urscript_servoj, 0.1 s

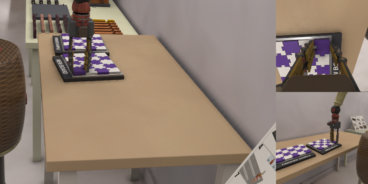R joints -13 0 45 112 0 23 102, 408 87 52, 0 0 -100, -100 -1 0, 44. Torso joints 272. Base. Camera 59 -1533 659, 32 86 -39, 95 -31 9
servoj([-0.2244, -0.0029, 0.7863, 1.9615, 0.0012, 0.3974, 1.7846])
rq_move(169)
set_torso([0.272])
set_base([0.000, 0.000, 0.0000])

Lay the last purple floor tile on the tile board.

servoj([-0.2236, -0.0029, 0.7870, 1.9621, -0.0008, 0.3968, 1.7854])
rq_move(100)
set_base([0.000, 0.000, 0.0001])
